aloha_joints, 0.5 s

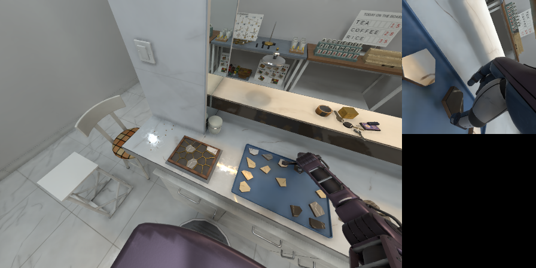R joints 48 36 -69 60 19 -49 43, 603 -315 41, 0 -37 -93, 100 -5 2, 34, tips 13 7 104, 12 71 106, 5 37 62, -8 34 55, -18 33 50. Torso joints 823. Base. Camera 120 28 688, 56 25 -79, 41 -91 0
[0.843, 0.635, -1.213, 1.052, 0.325, -0.851, 0.757, 0.42, 0.013, 0.007, 0.104, 0.012, 0.071, 0.106, 0.005, 0.037, 0.062, -0.008, 0.034, 0.055, -0.018, 0.033, 0.050, 0.823, 0.000, 0.000, 0.000]

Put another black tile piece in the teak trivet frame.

[0.833, 0.618, -1.207, 1.004, 0.304, -0.829, 0.775, 0.42, 0.013, 0.007, 0.104, 0.012, 0.070, 0.106, 0.005, 0.037, 0.062, -0.008, 0.034, 0.055, -0.018, 0.033, 0.050, 0.823, 0.000, 0.000, 0.000]
